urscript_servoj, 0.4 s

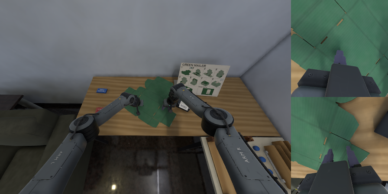R joints 72 12 -102 35 -63 9 116, 613 -181 40, 0 14 -99, 0 -99 -14, 44. L joints 62 8 -87 45 -44 -22 112, 661 53 32, 39 -14 -91, -6 -99 13, 0. Torso joints 488. Base. Head 0 57. Camera 230 0 827, 54 0 -84, 0 -100 0
servoj([1.2502, 0.2117, -1.7830, 0.6156, -1.0953, 0.1613, 2.0256]) # right
rq_move(135) # right
servoj([1.0879, 0.1435, -1.5149, 0.7860, -0.7614, -0.3786, 1.9522]) # left
rq_move(255) # left
set_torso([0.488])
set_base([0.000, 0.000, 0.0000])
set_head([0.0014, 1.0003])

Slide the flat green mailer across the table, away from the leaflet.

servoj([1.2188, 0.1506, -1.8163, 0.4965, -1.0679, 0.2085, 1.9898]) # right
rq_move(255) # right
servoj([1.0724, 0.1162, -1.5220, 0.7264, -0.7319, -0.3577, 1.9234]) # left
set_head([0.0036, 0.9993])
